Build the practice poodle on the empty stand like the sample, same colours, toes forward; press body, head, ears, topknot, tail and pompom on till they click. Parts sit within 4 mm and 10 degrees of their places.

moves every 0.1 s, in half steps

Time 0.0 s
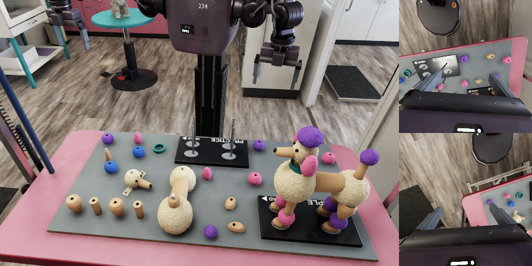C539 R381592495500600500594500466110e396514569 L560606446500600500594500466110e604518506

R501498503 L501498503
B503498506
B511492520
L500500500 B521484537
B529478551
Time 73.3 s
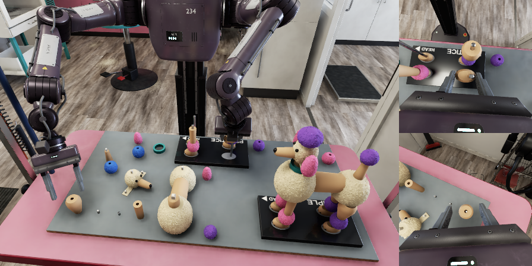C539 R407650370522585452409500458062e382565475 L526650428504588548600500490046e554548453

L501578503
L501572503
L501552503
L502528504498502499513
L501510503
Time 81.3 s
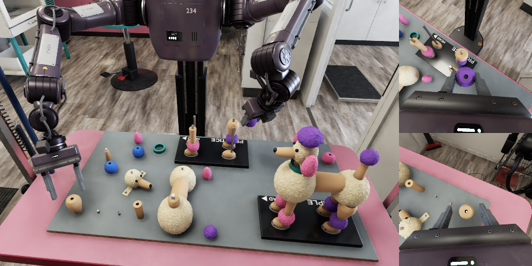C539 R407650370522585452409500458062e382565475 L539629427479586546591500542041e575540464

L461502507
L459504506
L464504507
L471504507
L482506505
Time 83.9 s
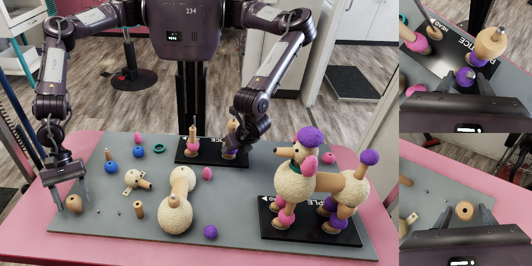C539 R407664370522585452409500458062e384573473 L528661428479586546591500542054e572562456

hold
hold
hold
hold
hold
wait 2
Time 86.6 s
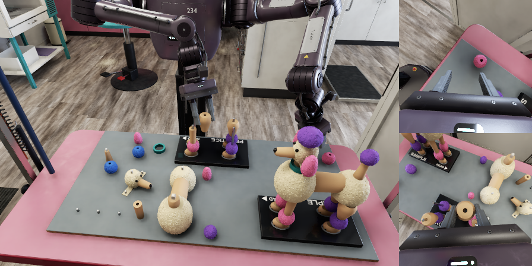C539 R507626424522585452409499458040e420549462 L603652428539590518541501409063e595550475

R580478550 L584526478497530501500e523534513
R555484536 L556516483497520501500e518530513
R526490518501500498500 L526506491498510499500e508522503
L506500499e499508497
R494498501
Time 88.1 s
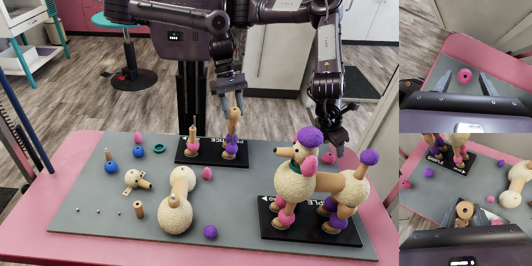C539 R528624426522585452409500458040e441549463 L618657424541590511526500403063e599556479

R504504498
R500510500
R498516503
R498524503
R499532504 L499502502
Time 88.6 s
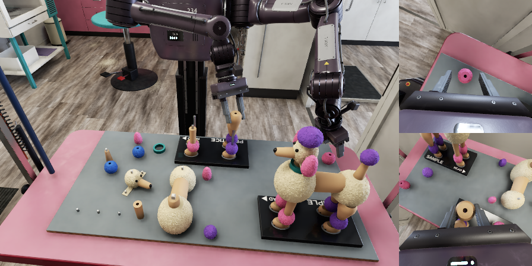C539 R529629426522585452409500458040e442551462 L617657424541590511526500403063e599556479

R499540502 L499520502
R499548502 L499540502e495530487
R499552502 L499548502e496540488
R499550504 L499548502e495540487
R499536504 L498534503e495530489
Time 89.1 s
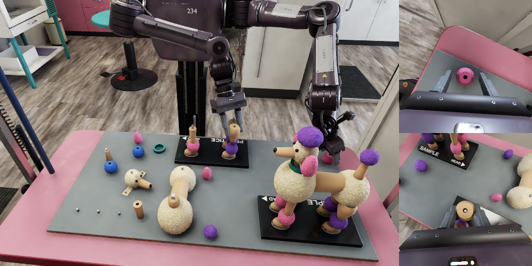C539 R529642426522585452409500458040e443558461 L617667424541590511526500403063e599563477

R499522504 L498520503e494518491
R498510503 Le496512495
hold
hold
R499498502500500500512 L499498504500500500464
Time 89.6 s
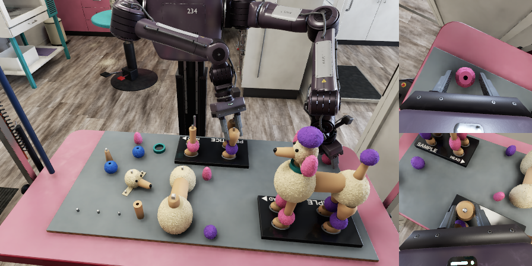C539 R529645426522585452409500458040e444560461 L617670424541590511526500403063e599566477

hold
hold
hold
hold
hold
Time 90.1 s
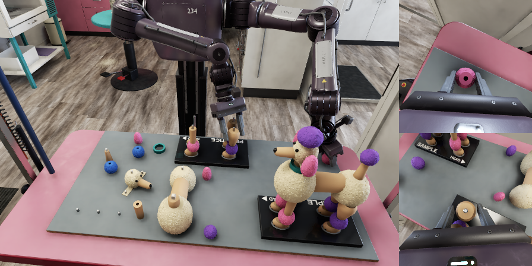C539 R529645426522585452409500458052e444560461 L618670424541591511526500403042e599566477

hold
R498498503
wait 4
R495498504 L496494502
R493498503
hold
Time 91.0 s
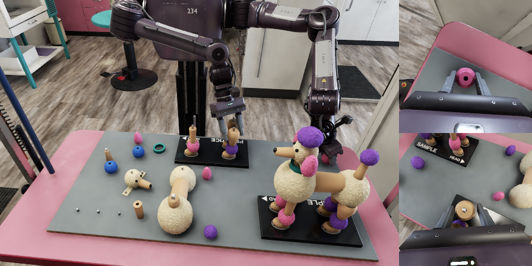C539 R528645426522585452409500458052e443560461 L617670424541590511526500403041e599566477

hold
hold
R496468509e501480503 L499468502e505498506
R490436515500500500492 L492438504500502500500e514490519
R474418509 L459426513500512500500
R454420493502500501500 L426426522500522500500
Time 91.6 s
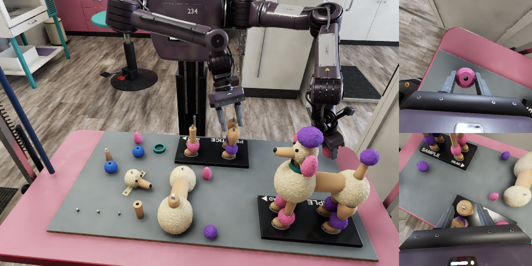C539 R526634427522585452409500458052e440553461 L614660425541591509521500402041e602563481

R429456458506500502500 L402432522500528500500e500456510
R411502428509500504500 L392444525501530498500e482440490
R404528417509500504500 L387450526501532498500e476438486
R404532417508500503500 L387452529502532501500e471440485
R407532421508500503500 L391452531502532501500e463442479
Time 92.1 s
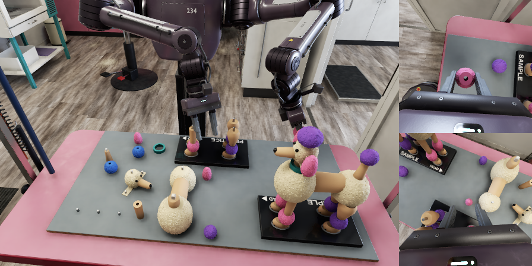C539 R503633409519589459409500458044e421552461 L585644431543590496492500400041e599548482

R408532422507500505500 L390450533502534501500e455442476
R408532422507500505500 L388450532502534501500e448442474
R407532421508500503500 L386450528500532500500e431428474
R405532420508500503500 L384452527500532500500e413416481
R405532420507500505500 L383454528502534501500e409418491
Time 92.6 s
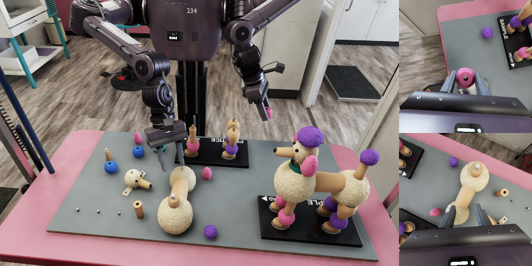C539 R477643386516593466409500458044e415558461 L554630439540590482461500408041e583529477

R410530423507500505500 L385460530502534501500e411432495
R416528427508502503500 L386470531502532501500e416454488
R432522441505502503500 L383490531502532501500e413478474
R448514456503500502500 L377508529502536501500e403492464
R472506478 L376518531502536501500e396500467
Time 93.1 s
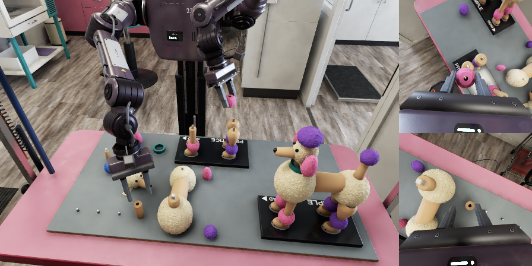C539 R456651367513595473409500458044e428567459 L523624447533590471433500426041e558517473

R491498496 L378518532502534501500e399504474
L399514530502528501500e418508482
L429510521501520503500e444508490
L462506513501512503500e472506495
L489502505
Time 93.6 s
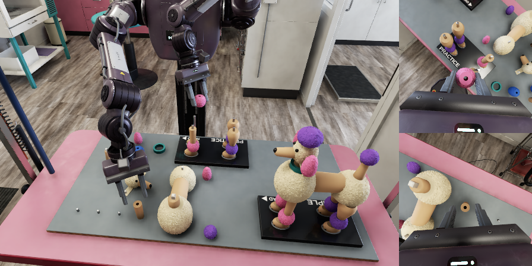C539 R454651366513595472409500458044e429568459 L499628453525590465418500443041e538518469

hold
hold
hold
R498498506
hold
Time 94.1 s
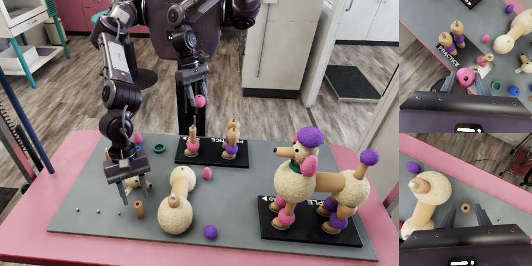C539 R455651366513595472409500458044e430568459 L499628453524591465418500443041e538518469

hold
L502500501
hold
hold
L494500491
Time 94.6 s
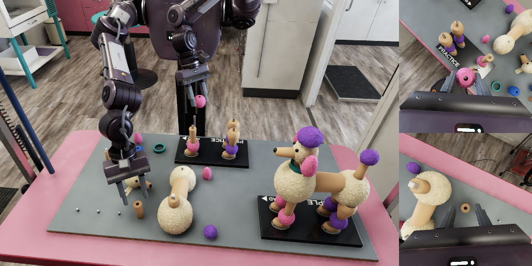C539 R455651366513595472409500458044e430569459 L499628452524591465418500443041e538518469

L489502480
L487504474
L486504471
L487504474
L489504478
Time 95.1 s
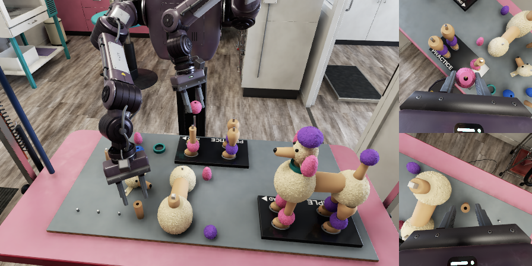C539 R455651366513595473409500458044e430569459 L496630444525591465418500443041e536520467

L494504488
L498506496
L500510500
L501516503
L501524503
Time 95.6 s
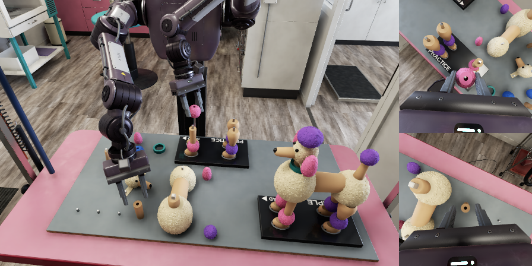C539 R455651366513595472409500458044e430568459 L495633443524591465418500443041e534522466

L499534502
L501548503e474528485
R500502507 L501558503
R499520509 L501562503
R499542509 L501562503
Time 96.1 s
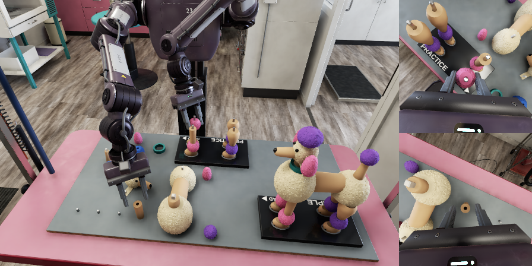C539 R455654366513595472409500458044e430570459 L495649443525590465418500443041e528530461

R502552508 L501562503
R503548507 L501560503
R503534507 L501544503
R500518507 L501524503
R499506509 L501508503e503516492
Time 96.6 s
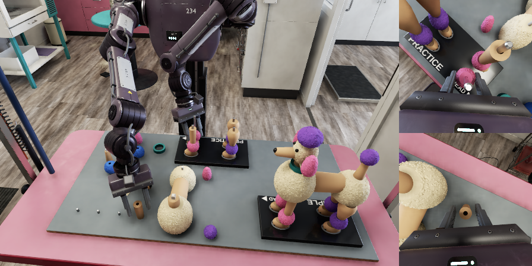C539 R455664366513595473409500458044e434578459 L495661443524590465418500443041e523540457

hold
hold
R499498509499500502465 L499498502500500500512
hold
hold
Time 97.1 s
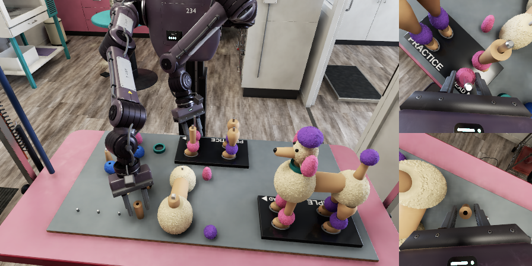C539 R455665366512595472409499458031e434578459 L495661443525590465418500443041e524541456

hold
R500496507
hold
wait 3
R499498509
R499498512
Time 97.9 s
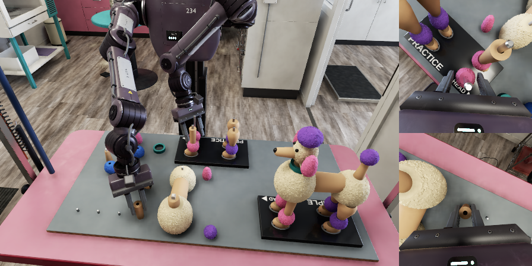C539 R455665366512595472409499458023e434578459 L495661443525590465418500443053e524541456

R499496512
R498496510
hold
hold
L497468508
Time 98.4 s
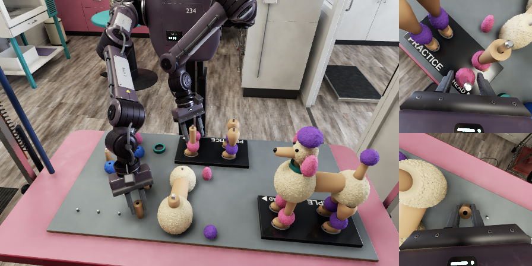C539 R455664366512595472409499458023e432577459 L495661443525590465418500443053e524541456

L495432511
L496406509500502500500
L499392502500504500519
L512388476500510500500e564432537
R500494510 L525398449502518501500e580442539
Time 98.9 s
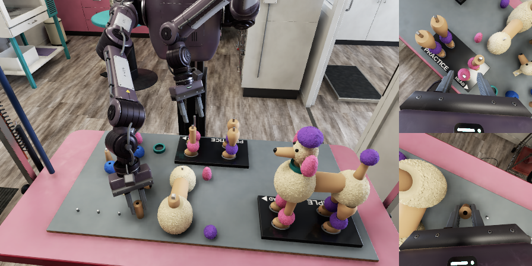C539 R455664366512595472409499458023e432577459 L495635442523590464415500447053e535525464

R500470510 L539444420504526501500e584474519
R503446514 L549492398504532501500e577506502
R510436531501500498500 L550522389503536502500e573534485
R520434555 L549536390503536502500e579566470
R531438578 L546544398502534501500e580588465
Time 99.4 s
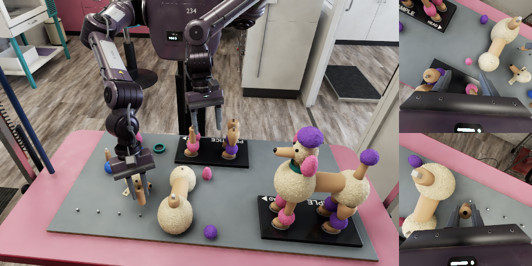C539 R458651372513595472409500458023e419565459 L507633414510592463403500474072e558528464

R540450593 L547546404502534501500e569596470
R545454600 L548544402503534499500e553594476
R547452601 L550546400503532499500e534588480
R546454602 L541540416503528499500e513564485
R546454605 L531530438502522501500
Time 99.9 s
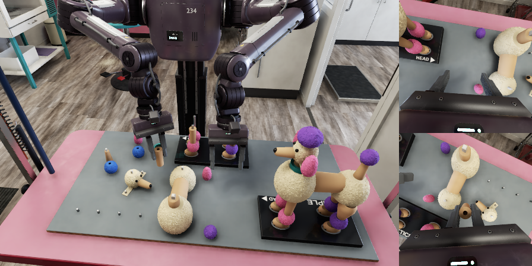C539 R470638399513595472409500458023e405554464 L520645387499594466400501505072e571550458

R546454605 L513514467500512500500
R546454605
R546454605e514470505 L496498502
R548456606e525446510
R549466605e533448508
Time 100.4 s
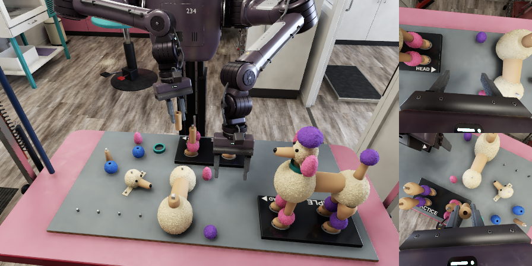C539 R483625427513595472409500458023e405544467 L522647383497594466400501510072e571552457

R549476605e539448510
R541490589e540464506
R530502569
R516504540
R504502515
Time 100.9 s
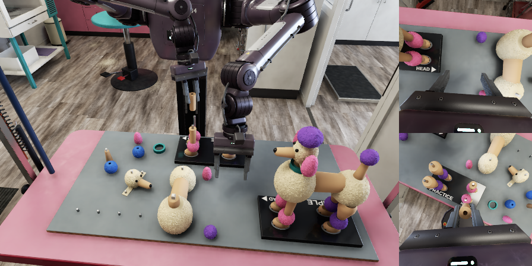C539 R493623448513595472409500458023e414536468 L522647383497594466400500510072e570552457

hold
hold
hold
hold
R499498502
R499498497
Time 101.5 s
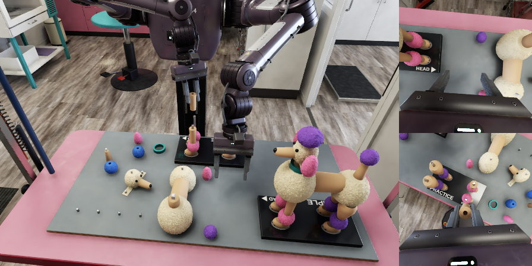C539 R493623448513595472409500458023e414536468 L522647383497594466400500510072e571552457

hold
hold
hold
R500500493
R501504484
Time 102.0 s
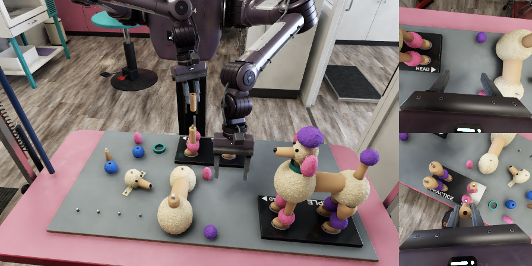C539 R494623447513595472409500458023e414536468 L522647383497594466400500510072e571552457

R503506482
R502506487
R500506493
R498506499
R499510502
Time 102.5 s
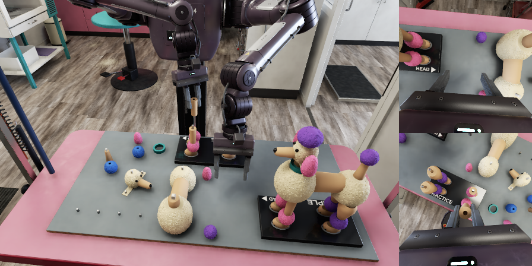C539 R494625443513595472409500458023e415538467 L522647382497594466400500510072e571552457

R499516502
R499524502
R498538503
R498560506
R497582508
